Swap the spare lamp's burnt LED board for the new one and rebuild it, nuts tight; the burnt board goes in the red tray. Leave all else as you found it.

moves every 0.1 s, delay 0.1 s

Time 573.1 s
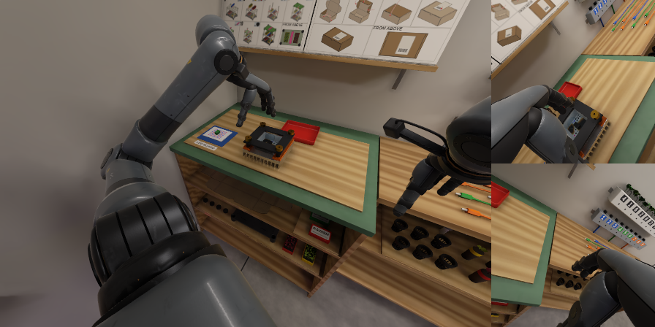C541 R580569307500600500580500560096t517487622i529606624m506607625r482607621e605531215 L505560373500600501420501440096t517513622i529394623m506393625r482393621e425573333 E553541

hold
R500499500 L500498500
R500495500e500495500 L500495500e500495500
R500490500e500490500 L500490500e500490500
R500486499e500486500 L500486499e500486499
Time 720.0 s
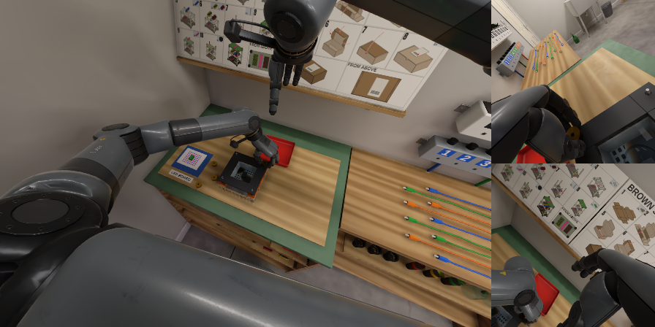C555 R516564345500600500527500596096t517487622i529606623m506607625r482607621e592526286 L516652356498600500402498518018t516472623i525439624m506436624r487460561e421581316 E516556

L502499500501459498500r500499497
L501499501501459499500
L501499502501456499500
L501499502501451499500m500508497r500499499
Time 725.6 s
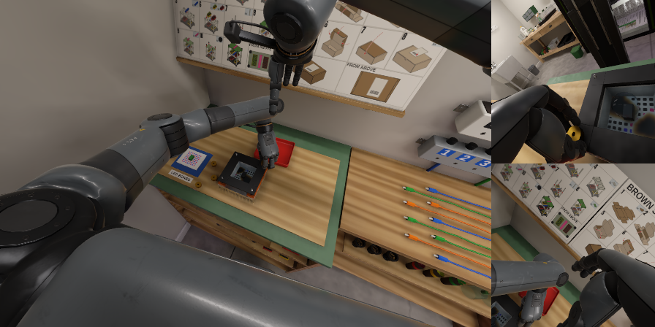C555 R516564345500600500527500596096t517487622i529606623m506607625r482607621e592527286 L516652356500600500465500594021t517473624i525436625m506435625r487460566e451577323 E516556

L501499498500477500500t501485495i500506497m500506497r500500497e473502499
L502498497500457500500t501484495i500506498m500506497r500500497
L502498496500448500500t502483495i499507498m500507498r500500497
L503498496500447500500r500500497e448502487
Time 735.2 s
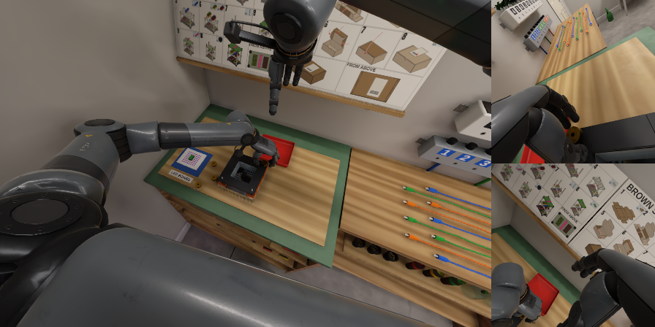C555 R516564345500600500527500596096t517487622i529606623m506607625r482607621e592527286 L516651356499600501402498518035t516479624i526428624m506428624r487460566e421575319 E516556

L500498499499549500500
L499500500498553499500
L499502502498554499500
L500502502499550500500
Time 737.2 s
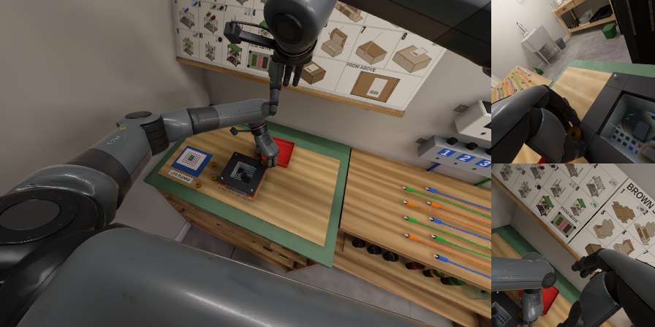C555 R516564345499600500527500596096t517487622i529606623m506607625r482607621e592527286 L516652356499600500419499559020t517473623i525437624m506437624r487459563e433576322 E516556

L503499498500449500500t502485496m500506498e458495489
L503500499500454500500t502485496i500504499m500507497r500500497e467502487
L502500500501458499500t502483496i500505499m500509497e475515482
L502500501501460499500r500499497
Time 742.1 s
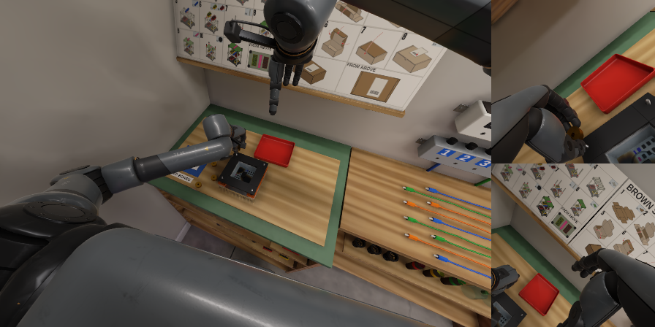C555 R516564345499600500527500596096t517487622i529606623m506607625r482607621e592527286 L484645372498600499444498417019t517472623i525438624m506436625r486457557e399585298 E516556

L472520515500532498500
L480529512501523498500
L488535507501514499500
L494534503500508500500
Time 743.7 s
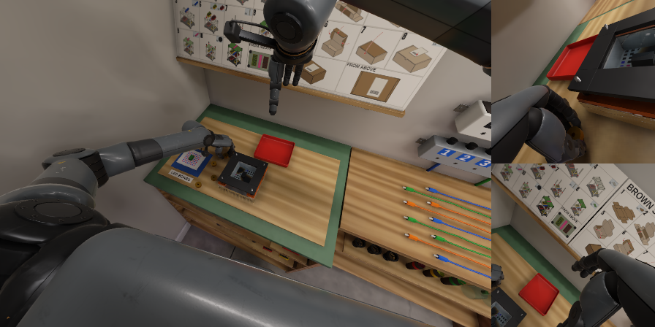C555 R516564345500600500527500596096t517487622i529606623m506607625r482607621e592527286 L473670379500600500412500452019t517473624i525437624m506436624r486457557e404585303 E516556

L500505499
L500505500
L500499500t500491497i500503499
Lt500490497
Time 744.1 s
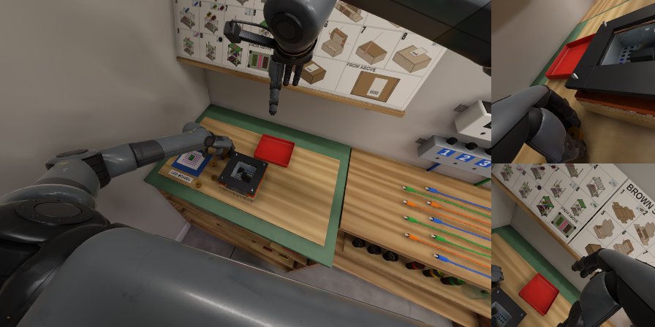C555 R516564345500600500527500596096t517487622i529606623m506607625r482607621e592527286 L473671379500600500412500452019t517473624i525438624m506437624r486457557e405585303 E516556

hold
hold
hold
hold
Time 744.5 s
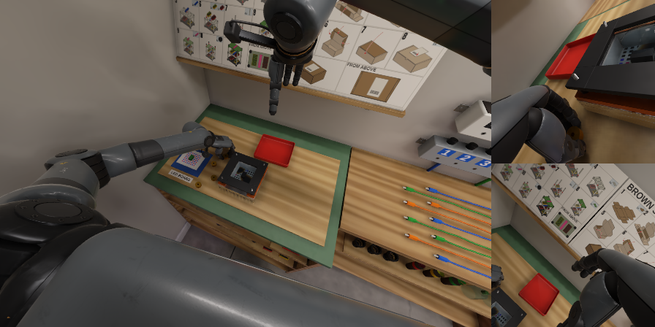C555 R516564345500600500527500596096t517487622i529606623m506607625r482607621e592526286 L473671378500600500412500452019t517472623i525438624m506436624r486457557e405585303 E516556

Lt500493499m500505499
L500499500t500497500i500501500m500502500
Lt500501500i500499500m500500499
L500498500m500499500
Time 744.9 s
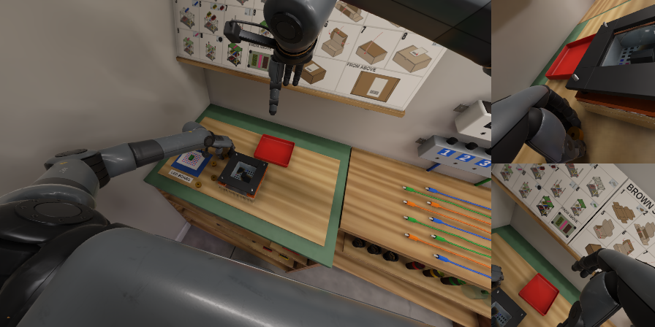C555 R516564345500600500527500596096t517487622i529606623m506607625r482607621e592527286 L473671378500600500412500452021t517474624i525437624m506436625r486457557e405585303 E516556

Lt500501500i500498500m500498500
L500496499t500502500i500497500m500497500
L500487499t500505500i501494500m500494500r500501501
L500477499t500510500i501488501m500489500r500501504
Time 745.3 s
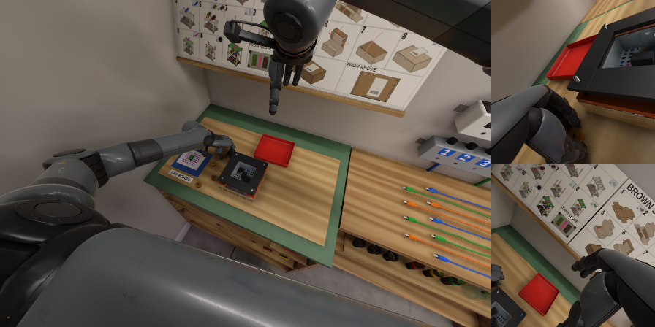C555 R516564345500600500527500596096t517487622i529606623m506607625r482607621e592527286 L473668378500600500412500452027t517476624i525434624m506432624r486457557e403584303 E516556

L500470499500498500500t500508500i501489501r500503506
L502466497500496500500i501493500m500494500r500502507
L506460491500489500500r500501505
L509459485500481500500i500499500r500500503
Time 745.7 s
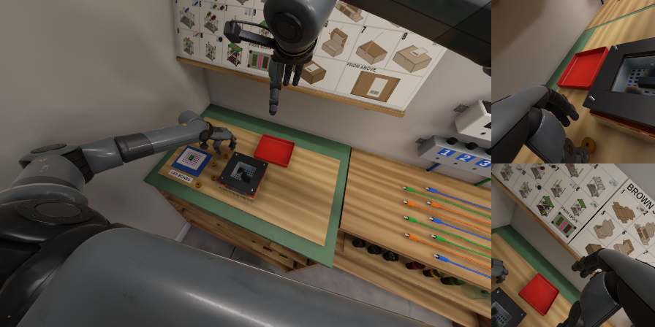C555 R516564345499600500527500596096t517487622i529606623m506607625r482607621e592527286 L474653376500600500417500444045t517484624i526423625m506422625r487460565e397578301 E516556

L514472479500473501500r500500502
L518489475500467501500
L521497473500462500500
L523499470500456499500
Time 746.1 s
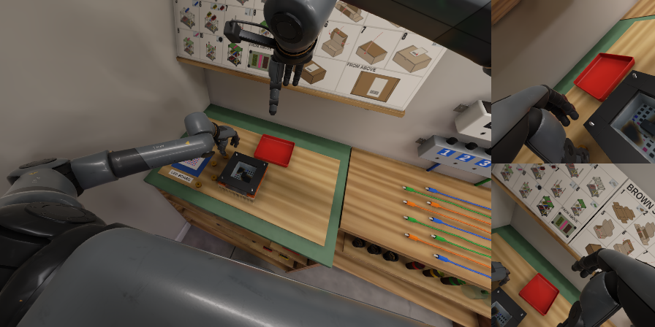C555 R516564345500600500527500596096t517487622i529606623m506607625r482607621e592527286 L481645366499600500452499412046t517485624i526422625m506422625r487460566e397587293 E516556

L524500467500453500500
L525502465500453501500
L523505469500458501500
L518511475500468501500
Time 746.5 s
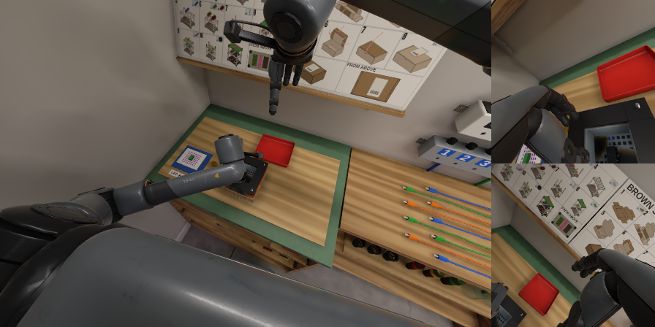C555 R516564345500600500527500596096t517487622i529606623m506607625r482607621e592526286 L491645352501600500518500402046t517485624i526422625m506422625r487460566e415606287 E516556

L512513484500479501500
L505508493
L501503498
L500501499499500500500
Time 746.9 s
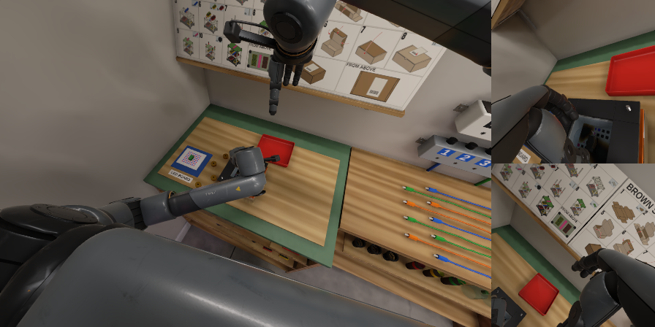C555 R516564345500600500527500596096t517487622i529606623m506607625r482607621e592526286 L494649348500600501536501407046t517485624i526422625m506422625r487460566e422611285 E516556

hold
hold
hold
L501501500500501500500
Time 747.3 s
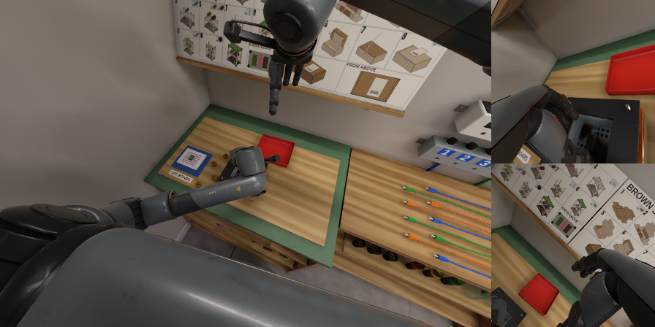C555 R516564345499600500527500596096t517487622i529606623m506607625r482607621e592527286 L494649348500600500536500407046t517485624i526422625m506422625r487460566e423611285 E516556

L501502501
L501504501
L501505500
L500505499
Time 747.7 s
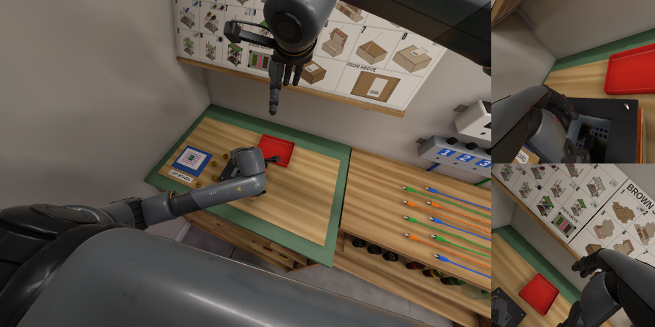C555 R516564345500600500527500596096t517487622i529606623m506607625r482607621e592527286 L495650348500600500536500407046t517485624i526422625m506422625r487460566e423611285 E516556

L500505499
L500505500
L500505500
L500504500
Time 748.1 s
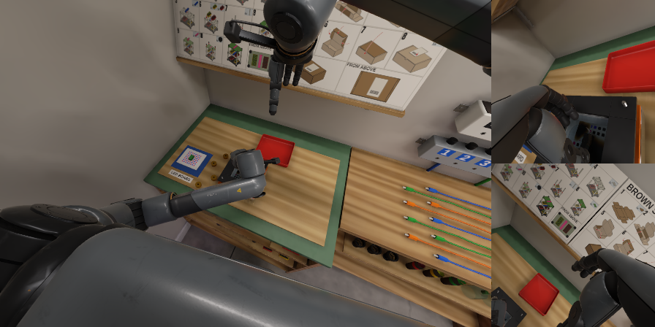C555 R516564345500600500527500596096t517487622i529606623m506607625r482607621e592527286 L495653348500600500536500407046t517485624i526422625m506422625r487460566e423611285 E516556

L500504500
L500505500
L500505500
L500505500
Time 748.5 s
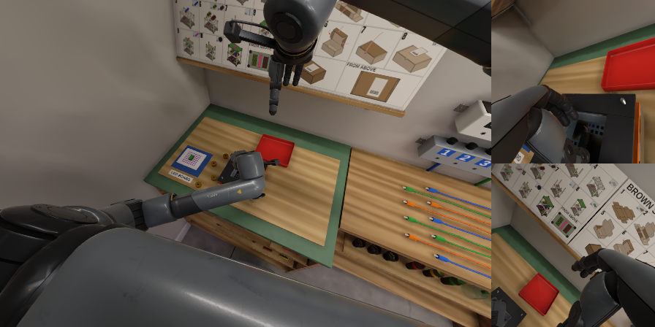C555 R516564345500600500527500596096t517487622i529606623m506607625r482607621e592527286 L495655348500600500536500407046t517485624i526422625m506422625r487460566e423612284 E516556

L500504500
L500500500
Li500499500
L500500500
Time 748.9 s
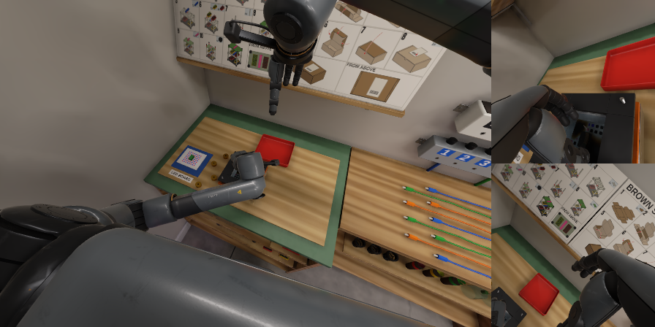C555 R516564345500600500527500596096t517487622i529606623m506607625r482607621e592527286 L495655348500600500536500407046t517485624i526422625m506422624r487460566e423612284 E516556

hold
hold
hold
Lt500495500i500505500m500505500
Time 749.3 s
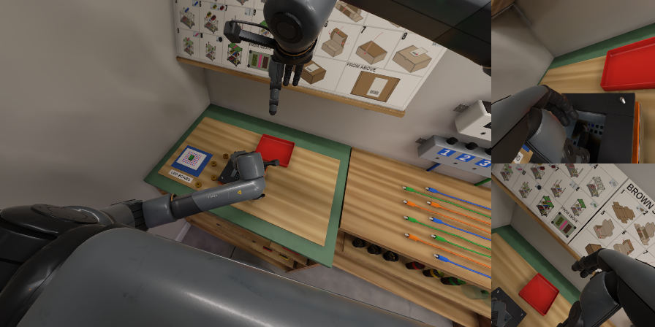C555 R516564345500600500527500596096t517487622i529606623m506607625r482607621e592527286 L495655348500600500536500407046t517485624i526422625m506422624r487460566e423612284 E516556

Lt500489500i499511500m500510500
Lt500488500i499512500m500512500
Lt500495500m500508500
Lt501491498i500503499m500503498r500500499
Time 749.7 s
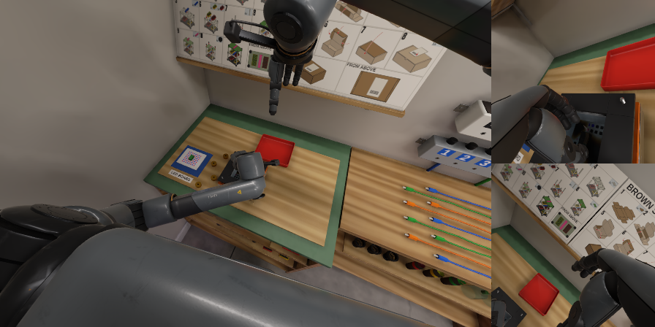C555 R516564345500600500527500596096t517487622i529606623m506607625r482607621e592527286 L495655348500600500536500407034t516480625i526430626m506430626r487460566e423612284 E516556

Lt502479494i500507497m500507496r500500497
Lt503469490i499511496m500511495
Lt503472491r500500497
Lt503472491i499516496m500515495r500500497
Lr500500497
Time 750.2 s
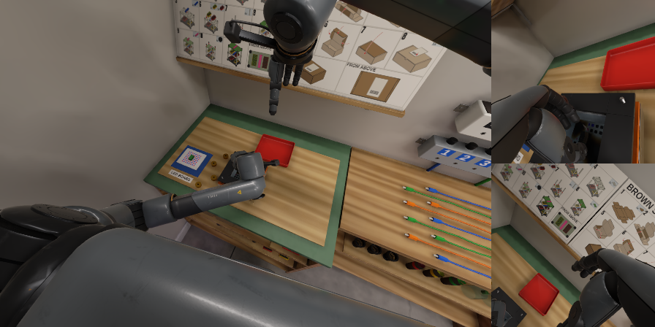C555 R516564345500600500527500596096t517487622i529606623m506607625r482607621e592527286 L495655348500600500536500407032t517477623i526429625m506429624r487460562e423612284 E516556

Lr500500497
hold
Lt503472491r500499497
Le497496506
Le491487519
